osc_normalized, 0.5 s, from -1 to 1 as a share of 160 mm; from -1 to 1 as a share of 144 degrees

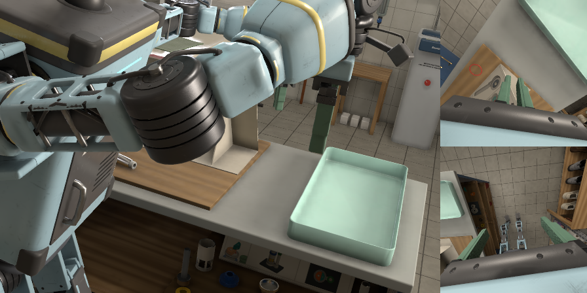R 482 -130 446, 0 0 -100, 0 -100 0, 110. L 335 683 189, 1 0 -100, 40 -92 1, 13. Base. Camera 491 -953 754, -17 90 -40, 96 24 13

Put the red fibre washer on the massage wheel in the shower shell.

[0.000, 0.000, 0.000, 0.000, 0.000, 0.000, -1.00, -0.466, 0.415, -0.472, -0.002, 0.001, 0.047, 0.76, 0.000, 0.000, 0.000]
